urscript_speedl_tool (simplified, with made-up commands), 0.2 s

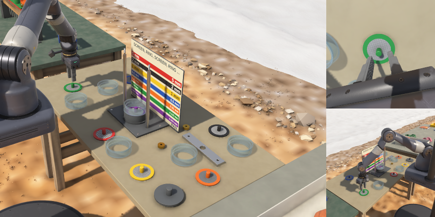R -409 915 1717, 0 100 1, -59 0 81, 34. Base. Camera 975, 3 53 85, 100 -5 0

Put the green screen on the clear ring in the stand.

speedl(in_tool([-0.002, -0.006, -0.001, 0.00, 0.00, 0.00]), a=5)
rq_move(176)
set_base([0.000, 0.000, 0.00])
